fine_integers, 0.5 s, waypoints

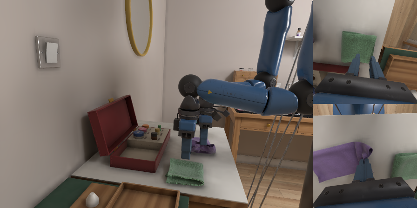R 361 -11 60, -2 9 -100, -14 99 9, 2. L 419 203 101, 0 0 -100, 3 100 0, 30. Base. Camera 388 846 404, 21 -96 -21, -98 -22 3
36124,-1058,5992,2225,-31204,-1474,248,41927,20250,10069,-493,-31387,43,2989,0,0,0

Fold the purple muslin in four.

36876,-6277,9030,2221,-30332,-6375,46,41869,20231,10016,-513,-31400,10,2989,39,45,1
